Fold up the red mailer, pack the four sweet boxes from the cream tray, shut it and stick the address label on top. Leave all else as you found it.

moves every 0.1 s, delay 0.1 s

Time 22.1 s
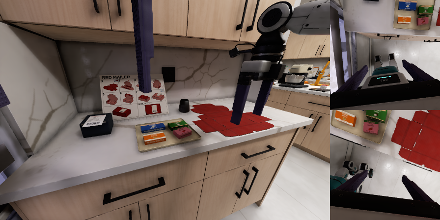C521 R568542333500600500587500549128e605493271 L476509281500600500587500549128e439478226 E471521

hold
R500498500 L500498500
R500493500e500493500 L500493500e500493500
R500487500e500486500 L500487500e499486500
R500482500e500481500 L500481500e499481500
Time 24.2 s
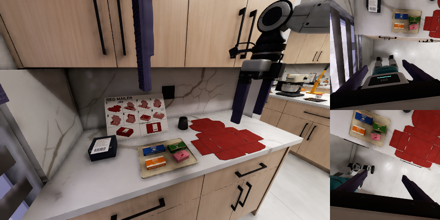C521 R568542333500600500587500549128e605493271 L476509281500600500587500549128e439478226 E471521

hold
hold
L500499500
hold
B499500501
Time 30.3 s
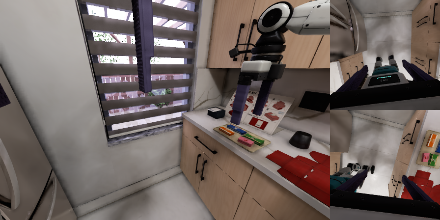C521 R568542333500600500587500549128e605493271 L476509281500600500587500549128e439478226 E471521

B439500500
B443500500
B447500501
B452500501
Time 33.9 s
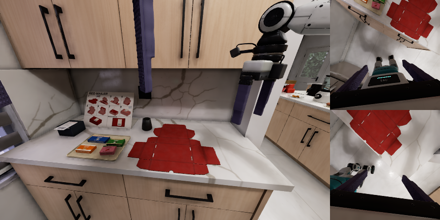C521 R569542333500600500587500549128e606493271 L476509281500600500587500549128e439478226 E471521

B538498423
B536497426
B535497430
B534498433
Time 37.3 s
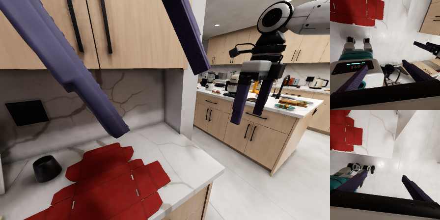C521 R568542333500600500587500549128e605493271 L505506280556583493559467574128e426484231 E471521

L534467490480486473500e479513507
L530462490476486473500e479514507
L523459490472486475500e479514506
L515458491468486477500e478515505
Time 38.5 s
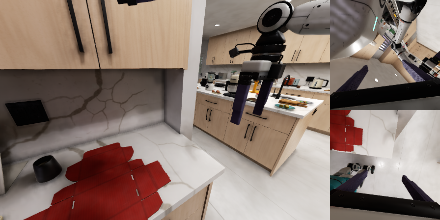C521 R568542333500600500587500549128e605493271 L516463276599489490515585550128e402500232 E471521

L475473545440491479500
L467483555438490476500
L462499561437490476500
L458517562437491475500
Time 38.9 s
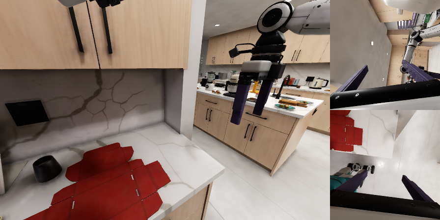C521 R568542333500600500587500549128e606493271 L503456299588464529545583467128e394505228 E471521

L456534559438491474500
L456553552438491474500
L458569542438490474500e485512486
L461582529439489474500e486513487
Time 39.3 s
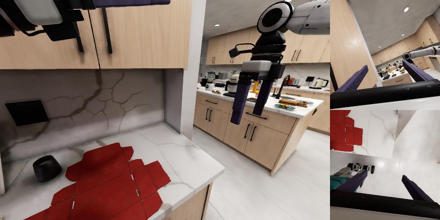C521 R568542333500600500587500549128e606493271 L483478322569481570572503430128e387512223 E471521

L462590516442487477500
L461592505447485482500
L459588496455484489500
L454580492462484497500e491511489
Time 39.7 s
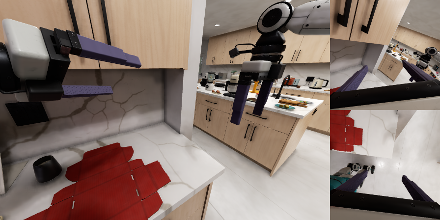C521 R568542333500600500587500549128e606493271 L468513325553520582574441466128e382516218 E471521

L447571489469485504500e492512491
L444563485474487510500e493511491
L443556481476489512500e494509492
L444550476478491513500e495508492
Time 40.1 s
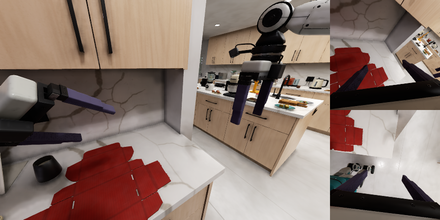C521 R568542333500600500587500549128e606493271 L442546318530563572581443515128e378522212 E471521

L447545471479493512500e496507492
L452540467479494511500e496507492
L456535465479495510500e496507493
L461530463480497508500e497507495
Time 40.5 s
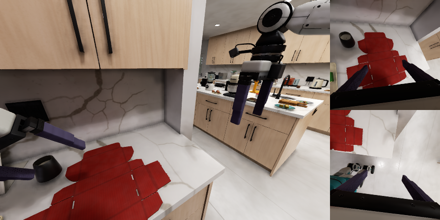C521 R568542333500600500587500549128e606493271 L423563305515584553586462536128e376525208 E471521

L466525463481498507500e497506494
L470521464483498506500e498505495
L474517465484499505500e498505495
L478513467485500504500e498504495
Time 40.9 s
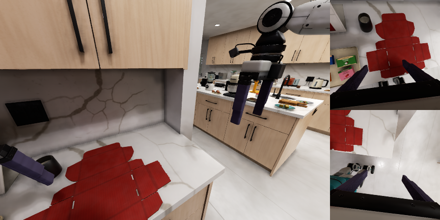C521 R568542333500600500587500549128e605493271 L407574287505597525587484547128e374529204 E471521

L481510470486500503500e499502497
L485508474488500503500e499503498
L488506477490500502500
L490504481492500501500
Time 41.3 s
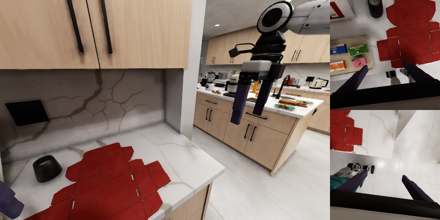C521 R568542333500600500587500549128e605493271 L401578276501600509587494549128e373530202 E471521

L492503485494500501500
L495502490495500501500
L498501494
hold
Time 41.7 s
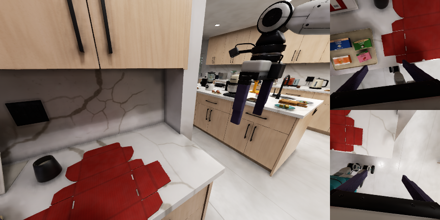C521 R568542333500600500587500549128e605493271 L398579270500600500587500549128e373531201 E471521

hold
hold
E507504
E528516
E560535
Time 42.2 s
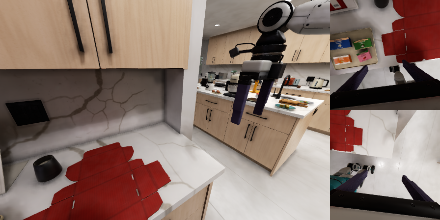C522 R569541333500600500587500549128e606493270 L398579270500600500587500548128e373530202 E471522

E593554
E616568
E623572
E613566
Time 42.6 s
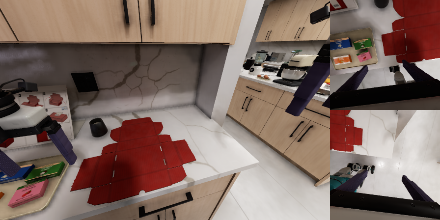C533 R600537304500600500599500517128e614488233 L419574302500600500599500517128e372526246 E490533

E587551
E552530
hold
hold
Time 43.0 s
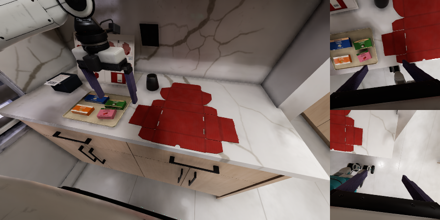C547 R623531257500600500597500474128e607482186 L458569331500600500597500474128e392520299 E515547

hold
hold
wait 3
R501502500
R503508499500501500500
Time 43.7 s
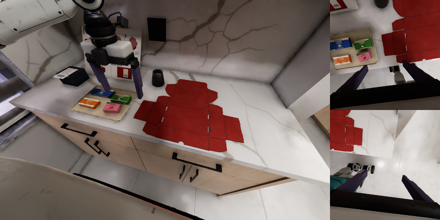C548 R624531255500600500596500472128e606482185 L459568331500600500596500472128e393520301 E516548

R506516498501503501500
R508523498502504501500
R508531498502505501500 L500500500
R507537499502505502500e516523490
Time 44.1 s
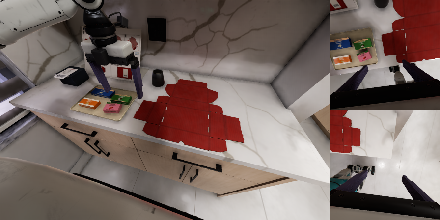C548 R627539254499600502595501468128e610487181 L459568331500600500596500472128e393520301 E516548

R504541500502505503500e519529490
R501540500503507506500e518533489
R497534500504508509500e517537489
R492529503504508511500e517539493
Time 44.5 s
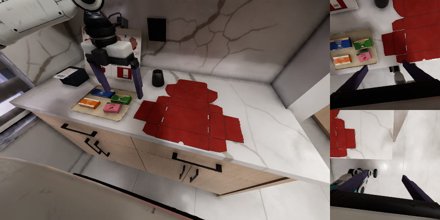C548 R628557254492599506591510459128e618502177 L459569331500600500596500472128e393520301 E516548

R488529507503507511500e518542498
R483530512502505511500e518543504
R477529517501503512500e517541511
R472526522500501511500e517541520
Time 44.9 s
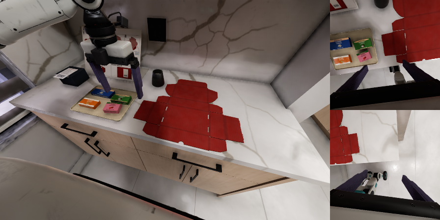C548 R623568257478597512584525452128e623516177 L459568331500600500596500472128e393520301 E516548

R468522526500499509500e516539526
R463518529499497508500e513535533
R460514530498496506500e511530539
R459510529498495503500e508522543 Le501499500
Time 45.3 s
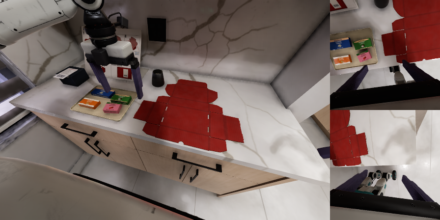C548 R606579270462592510580538453128e631536193 L459568331500600500596500472128e393520301 E516548

R459505529498493500500e506513545
R459501527498492497500e503506549
R461499523498492495500e500499546
R465497520499493493500e497492544
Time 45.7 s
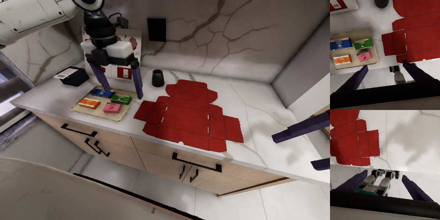C548 R591581281462593503584536459128e633540209 L459569331500600500596500472128e393520301 E516548

R469496517499494491500e494487541 Le500500500
R474496514500494490500e492484537 Le500501500
R479495512501495490500e491480531
R483495510501496489500e490479528
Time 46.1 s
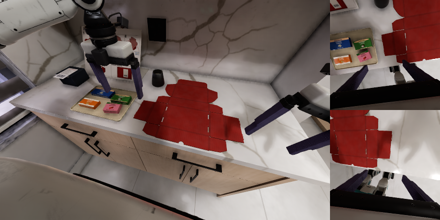C548 R576579289477597498593521469128e629532231 L459569331500600500596500472128e393520301 E516548

R487495508501497489500e489482526
R490495506501498491500e489483521
R493496505501499492500e491484515
R496497504501499493500e492487512
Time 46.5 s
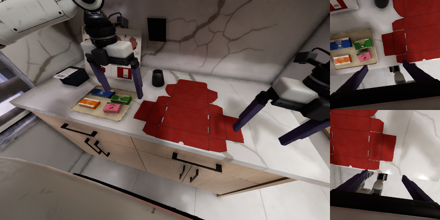C548 R570577293493600499596506473128e625524240 L459569331500600500596500472128e393520301 E516548

R497497503501499495500e495490507
R498498502501499497500
hold
hold
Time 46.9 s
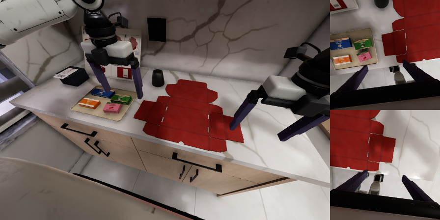C548 R569576294500600500596500474128e623522243 L459569331500600500596500472128e393520301 E516548

R496521501500500500460 L511524488500499501460
R492541502500500500460 L520549477500499501460
R493546502500500501460 L521557477500499500460
R495542502e501515502 L517555482
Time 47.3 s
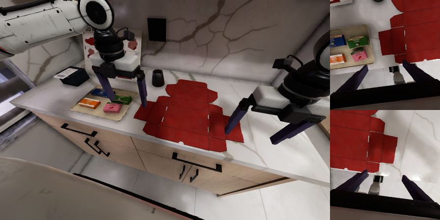C548 R567588294500600499597500474128e623528245 L465582325499600500596501473128e394525303 E516548

R497539501e501513501 L510552489500500499460
R498536501501500500460e500514502 L505548495500500499460
R498526500501500500460e500510501 L503533499500500499460
R499516500501500500460 L502518500500500500460
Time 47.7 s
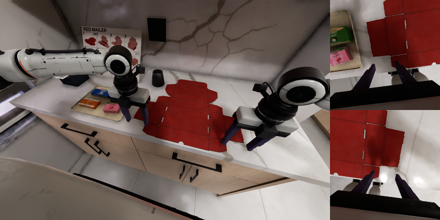C548 R566605295500600500597500474057e623533246 L469604321499600500597501474051e396533305 E516548

R500510500500500500460 L500510500500500500460
R501508500500500500472 L498508500500500500478
R503509499 L499506501
hold
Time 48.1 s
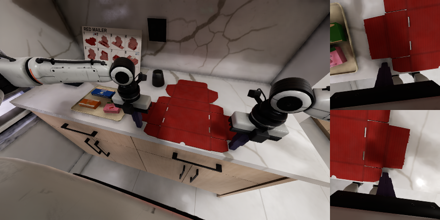C548 R565607295499600501597501474000e623534246 L469607321500600500597500474000e396534306 E516548

hold
R501504500 L504504498
R499502501 L508502496
R495502502 L513502495
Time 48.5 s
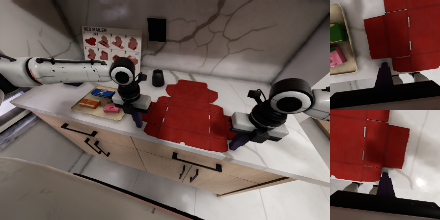C548 R565607295499600501597501474000e623534246 L469607321499600500597501474000e397534306 E516548

R491502503 L513502495
R491502503 L510501496
R493502502 L508501497
R499501501 L511501497
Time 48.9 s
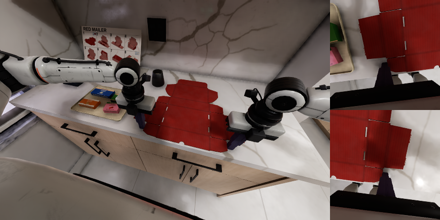C548 R563607295501600500597499474000e621534249 L473607320498600500597502474000e400534308 E516548

R505501499 L516501495
R512501497 L524501493
R517501496 L529501492
R515501496 L527501493499500497500
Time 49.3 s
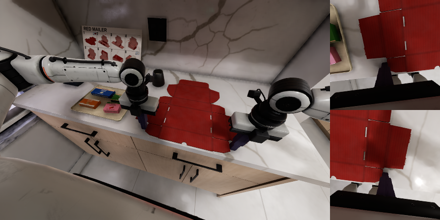C548 R568607294501600500597499474000e624534244 L477607318497600501597503475000e406534311 E516548

R510500497 L522500494
R504496499 L516496496
R498491501 L512491497e502493501
R492485502501499504500 L510484498499501495500
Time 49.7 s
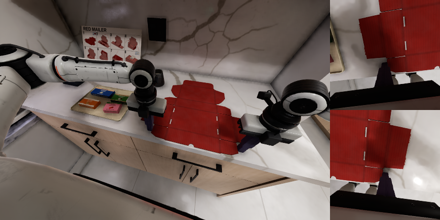C548 R573606293501600500596499474000e625533240 L482606317497600500597503475000e409532312 E516548

R488481503501499506500 L511481497499501493500
R486480504502500507500 L514481496498500492500
R485484504503500509500 L514484496497500491500
R498496501503499511500 L502496499497500489500
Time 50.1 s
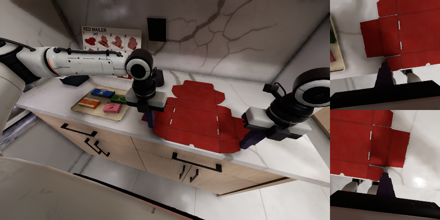C548 R570598294496600502596505474000e626532239 L485598316504600499597496475000e407530312 E516548

R512510497503499512500 L488509503497500488500
R516520496503500512500 L484520504497500488500
R512523497503500511500 L489523503497500489500
R506516499502500507500 L495516502498500493500
